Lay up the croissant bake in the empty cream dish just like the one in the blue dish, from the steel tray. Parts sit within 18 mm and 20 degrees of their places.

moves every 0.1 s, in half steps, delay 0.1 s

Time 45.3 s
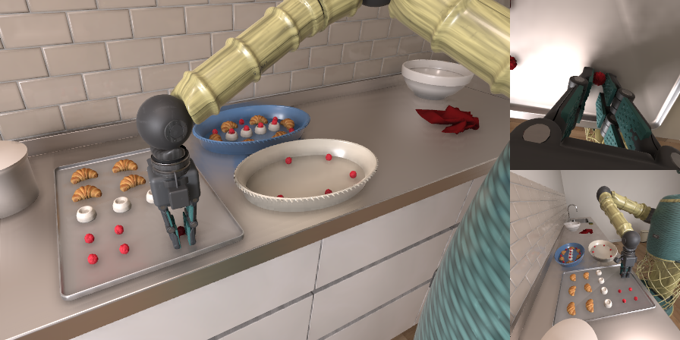C531 R463610373500600500593500537016e556502431

R514436516500496500500
R531430536500492500500
R550444559500490500500
R560464572500488500500e587496540
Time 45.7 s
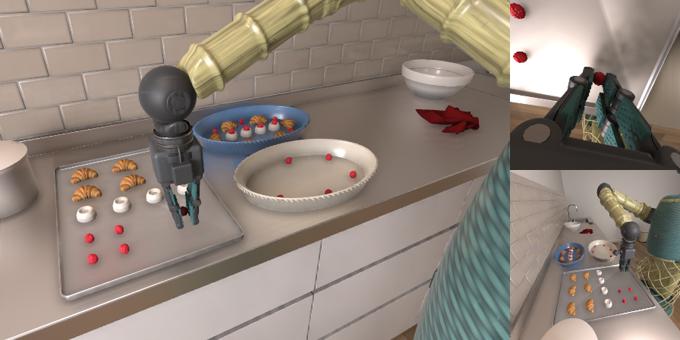C531 R467598377500600500592500539016e564496432

R564482577499488498500
R565492579499490498500
R567498579500490500500
R567500579500488500500
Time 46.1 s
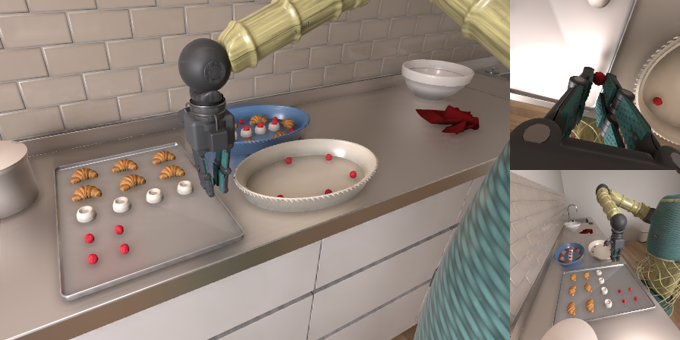C531 R480593393500600500588500547016e583496441

R567504579501488497500
R566506581501490497500e586520524
R562508576500490500500
R559512569500490500500
